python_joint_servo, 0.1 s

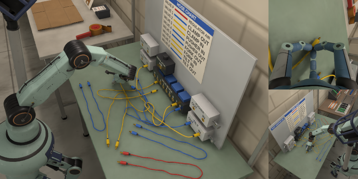R joints -28 41 87 52 56 -64, 386 430 25, -33 63 -70, 62 71 35, 7, tips 0 -12 132, 10 6 131, -9 6 132. Torso joints 220. Base. Camera 485 -798 1105, 1 72 -70, 100 -2 0
arm.servo_j([-0.495, 0.713, 1.524, 0.910, 0.984, -1.120])
arm.gripper.move(0.007)
arm.move_thumb(0.000, -0.012, 0.132)
arm.move_index(0.010, 0.006, 0.131)
arm.move_middle(-0.009, 0.006, 0.132)
torso.move(0.220)
base.move(0.000, 0.000, 0.000)

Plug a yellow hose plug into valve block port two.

arm.servo_j([-0.490, 0.653, 1.566, 0.935, 0.957, -1.116])
arm.gripper.move(0.000)
arm.move_thumb(0.000, -0.007, 0.129)
arm.move_index(0.007, 0.004, 0.130)
arm.move_middle(-0.003, 0.000, 0.127)
